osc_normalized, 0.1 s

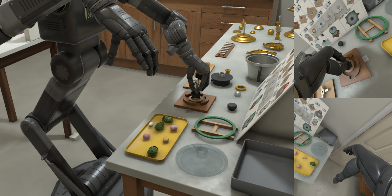R 424 -379 320, 0 0 -100, 100 0 0, 96, tips 15 -12 123, 21 106 124, 4 106 125, -13 107 122, -28 104 102. L 446 73 58, -7 -1 -100, -100 -7 7, 0, tips 15 -38 124, 24 -53 125, 6 -53 125, -10 -42 56, -22 -42 50. Base. Camera 766 -984 584, -40 80 -46, 90 44 -3

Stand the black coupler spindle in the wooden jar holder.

[0.000, 0.000, 0.000, 0.000, 0.000, 0.000, -1.00, 0.000, 0.000, 0.000, 0.000, 0.000, 0.000, 0.000, 0.000, 0.000, 0.000, 0.000, 0.000, 0.000, 0.000, 0.000, 0.003, 0.001, -0.014, 0.002, 0.030, 0.002, 1.00, 0.000, 0.000, 0.000, 0.000, 0.000, 0.000, 0.000, 0.000, 0.000, 0.000, 0.000, 0.000, 0.000, 0.000, 0.000, 0.000, 0.000, 0.000]
